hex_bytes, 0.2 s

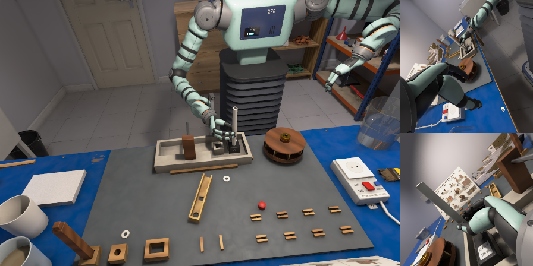R 84 531 604, 90 4 -43, -43 10 -90, 9, tips 13 27 104, 18 48 105, 4 50 106. L 476 439 722, 0 100 0, 92 0 40, 56, tips 13 -5 105, 18 -74 105, 4 -73 105. Base. Camera 650, -5 66 75, 100 7 0

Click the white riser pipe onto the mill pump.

7AA7FF808800800800FFF8008008008008008008008008008008008008008008004CE800800800800800800800800800800800800
